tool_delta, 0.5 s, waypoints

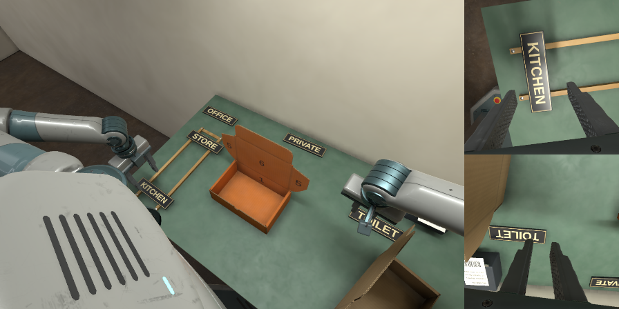R 290 723 299, 15 97 18, -76 0 65, 26. L -386 815 497, 1 100 0, 58 -1 81, 76. Base. Camera 946, -7 81 58, 100 9 0

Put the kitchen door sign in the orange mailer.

R500500501500500500500 L504491608501499504500 B500500500
